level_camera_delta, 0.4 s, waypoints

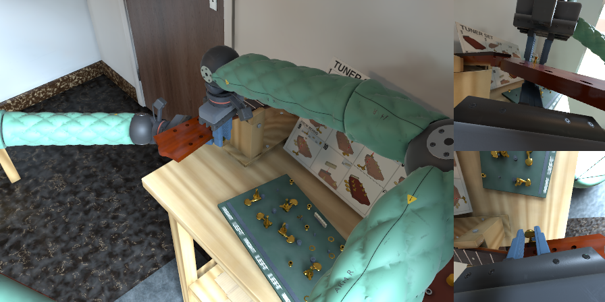R -16 722 760, 0 100 0, -63 0 -78, 21. L -52 748 782, 90 -18 -39, -40 0 -92, 0. Base. Camera 1719, -1 71 70, 100 1 0

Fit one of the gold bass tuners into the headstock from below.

R501498501500500500479 L500494500500500500500 B500500500
